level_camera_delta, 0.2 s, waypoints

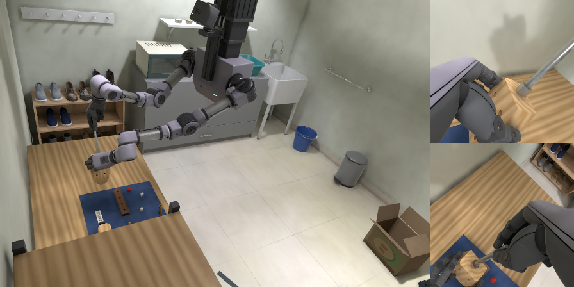R -448 821 1248, 24 85 -46, -59 51 63, 0, tips 15 38 124, 21 54 125, 5 53 125, -12 42 56, -28 40 52. L -404 954 1172, -29 73 62, 90 -2 44, 73, tips 14 -5 124, 25 -92 128, 5 -93 126, -15 -91 121, -31 -61 109. Base. Camera 1200, 10 54 84, 98 -18 0

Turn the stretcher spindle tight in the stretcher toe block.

R500499501507521489499t503520492i499491496m500490495r500500500l500500500 L500499500500500500485t503464494i499513502m500513500r500503500l499499500 B500500500
